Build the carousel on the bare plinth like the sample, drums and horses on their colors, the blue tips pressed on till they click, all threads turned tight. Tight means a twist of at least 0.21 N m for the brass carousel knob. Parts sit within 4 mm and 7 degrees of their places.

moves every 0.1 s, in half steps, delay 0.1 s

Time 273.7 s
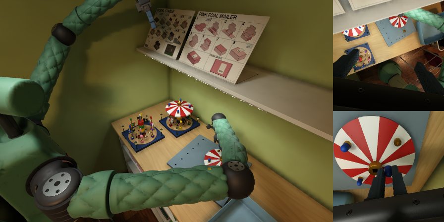C535 R583716446519597486558501581015e548627333 L483537478533594488506485401110e352543498

R497550533501512498500
R497538510
R498520499500502500500
hold
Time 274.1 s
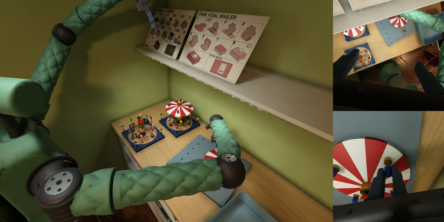C535 R583725450519597485563500578015e547631339 L484537478533594488506485401110e353543497

hold
hold
hold
hold
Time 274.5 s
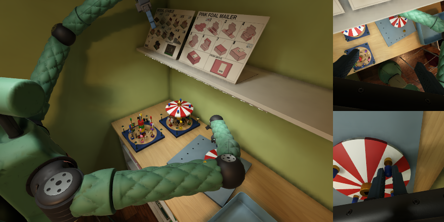C535 R582725450519597485563500578015e547632340 L483536478533594488506485401110e352543498

hold
R498498499
R497502500
R497504500
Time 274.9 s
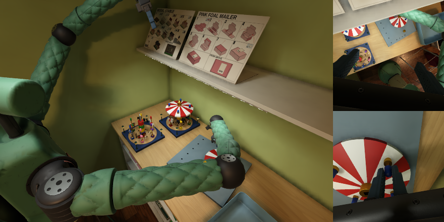C535 R583725450519597485563500578015e547632340 L483536478533594488506485401110e352543497

R497504500
R497504500
R496506499
R497506498
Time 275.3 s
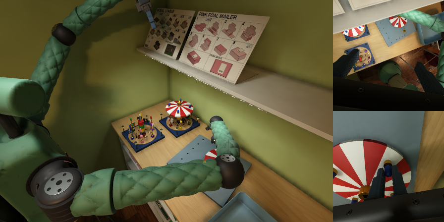C535 R583727451519597485563500578015e547632340 L483536478533594488506485401110e352543497

R497506498
R498504499
R498506499
hold
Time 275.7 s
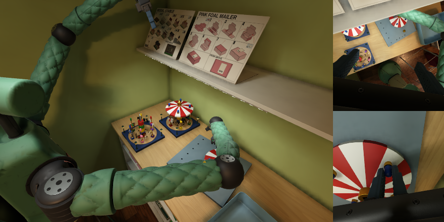C535 R583728450519597485563500578015e547633341 L483536478533594488506485401110e352543497

R498496499
hold
hold
hold
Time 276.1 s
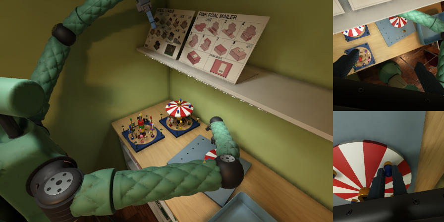C535 R583728451518597485563500578015e547633341 L484537478533594488506485401110e353543497

hold
hold
R496496499500500500510
R496496499502500501508
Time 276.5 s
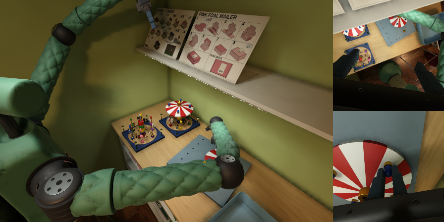C535 R583728450519597485563500578015e547633340 L483536478533594488506485401110e352543497

R496488499508500509500
R496480502517500521500
R497476500521500525500
R498478499520500523500
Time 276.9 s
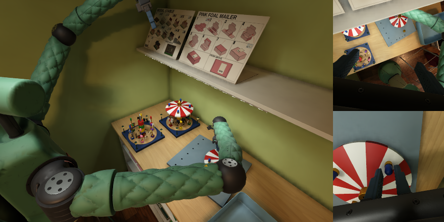C535 R582726451506600495563500578023e547635334 L483536478533594488506485401110e352543497

R497484500512500514500
hold
hold
R497496500500500500477
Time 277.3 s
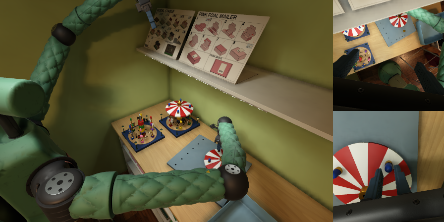C535 R582724451500600500563500578023e548636332 L483536478533594488506485401110e352543498

hold
hold
hold
hold
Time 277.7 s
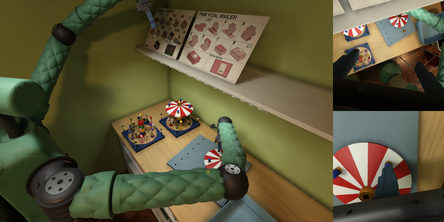C535 R583724451500600500563500578000e548636332 L483536478533594488506485401110e352543498

hold
hold
R497504500 L494498501
R496510499
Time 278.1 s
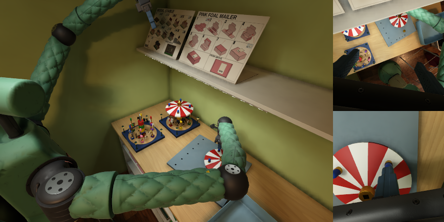C535 R583724451500600500563500578000e548636332 L483536478533594488506485401110e352543498

R496514499
R496518499
R497524498
R497530498
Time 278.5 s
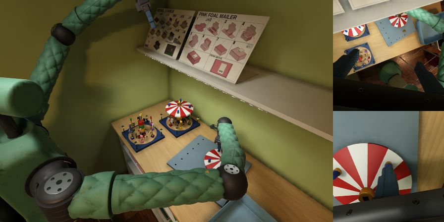C535 R582725451500600500563500578000e548637333 L483536478533594488506485401110e353543498

hold
R497526498
R497516498
R497504498
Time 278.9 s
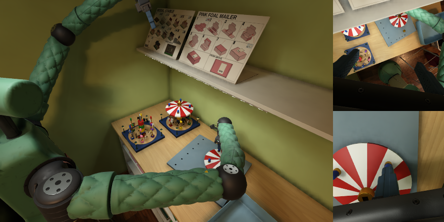C535 R582725451500600500563500578000e548637333 L483537478533594488506485401110e353543498

R496492499
R496482499
R496480499
hold
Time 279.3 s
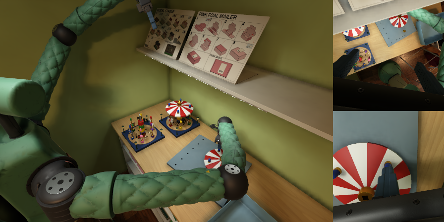C535 R583724451499600500563501578000e548636332 L484537479533594488506485401110e353543498

hold
hold
R498484496500500500540
R498474486500500500540
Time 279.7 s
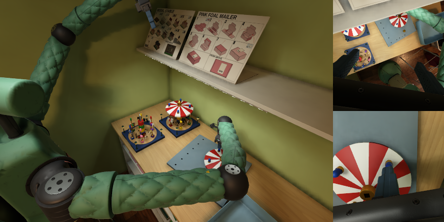C535 R582722450500600500563500578000e548635331 L483536478533594488506485401110e352543498

R498476460501500498540
R498486435501500498537e503494454
R499490420500500500500
R498492422
